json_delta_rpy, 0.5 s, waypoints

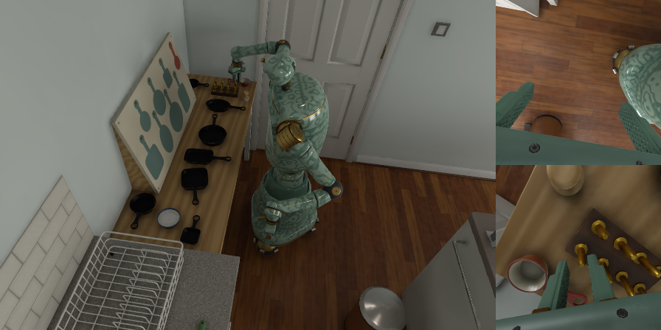R 308 -619 870, 0 -1 -100, 78 62 0, 25. L 159 457 696, 2 -1 -100, -24 -97 0, 110. Base. Camera 364 1389 2218, -6 -68 -73, -100 4 4

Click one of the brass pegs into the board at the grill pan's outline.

{"right": {"position": {"x": 5.0, "y": 0.0, "z": -48.8}, "rotation": {"roll": -0.2, "pitch": 0.0, "yaw": 0.0}}, "left": {"position": {"x": 0.4, "y": -0.1, "z": -0.1}}}
